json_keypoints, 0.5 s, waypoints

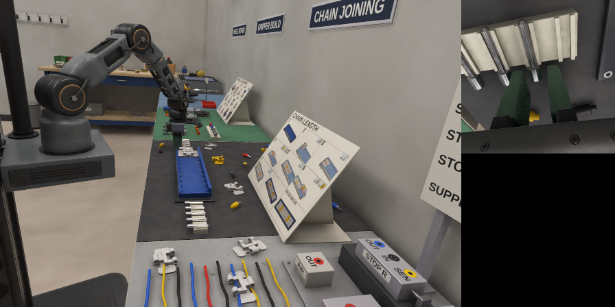R 511 198 30, 0 0 -100, -35 -94 0, 22. Base. Camera 7 -1018 456, 52 79 -33, 85 -52 8
{"arm": {"points": [511.0, 198.0, 149.5, 518.7, 217.9, 29.5, 503.9, 178.1, 29.5]}, "base": [0.0, 0.0, 0.000]}

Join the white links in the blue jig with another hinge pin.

{"arm": {"points": [511.9, 197.9, 145.4, 516.0, 206.9, 25.4, 508.9, 187.7, 25.5]}, "base": [0.1, 0.0, -0.001]}
